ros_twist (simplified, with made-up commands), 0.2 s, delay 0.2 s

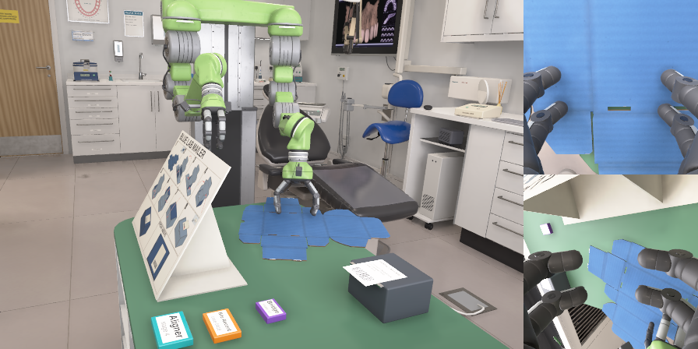R 561 -175 975, 56 -6 -83, -82 10 -56, 43, tips 18 -30 131, 18 30 131, -18 30 131, -18 -30 131. L 561 80 766, 21 -7 -98, -36 -93 -1, 89, tips 18 52 147, 18 -53 147, -18 -51 147, -18 56 146. Base. Camera 1680 -397 1216, -92 30 -27, 30 95 3

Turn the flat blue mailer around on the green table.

right_twist: {linear: {x: 0.000, y: 0.000, z: 0.000}, angular: {x: 0.00, y: 0.00, z: 0.00}}
right_gripper: {position: 0.043}
right_thumb: {thumb_x: 0.000, thumb_y: 0.000, thumb_z: 0.000}
right_index: {index_x: 0.000, index_y: 0.000, index_z: 0.000}
right_middle: {middle_x: 0.000, middle_y: 0.000, middle_z: 0.000}
right_ring: {ring_x: 0.000, ring_y: 0.000, ring_z: 0.000}
left_twist: {linear: {x: -0.056, y: 0.043, z: 0.000}, angular: {x: -0.02, y: 0.01, z: -0.76}}
left_gripper: {position: 0.090}
left_thumb: {thumb_x: 0.000, thumb_y: 0.000, thumb_z: 0.000}
left_index: {index_x: 0.000, index_y: 0.000, index_z: 0.000}
left_middle: {middle_x: 0.000, middle_y: -0.010, middle_z: 0.002}
left_ring: {ring_x: 0.000, ring_y: -0.008, ring_z: 0.000}
cmd_vel: {linear: {x: 0.000, y: 0.000}, angular: {z: 0.00}}
